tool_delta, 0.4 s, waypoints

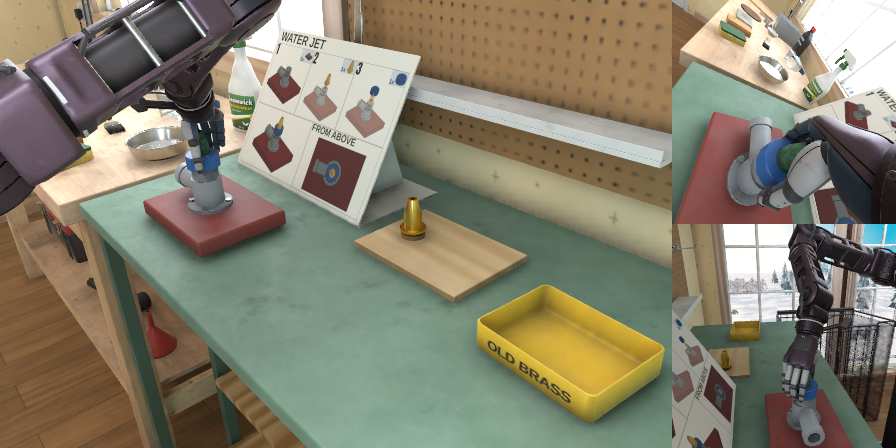R -260 391 1011, 0 100 -1, -9 1 100, 64, tips 13 1 104, 17 78 105, 3 78 106, -11 78 102, -22 77 91. Base. Camera 515, -3 47 88, 100 7 0

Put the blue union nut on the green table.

R499502498500500604499t500500500i500501500m500501500r500500500l499502499 B500500500
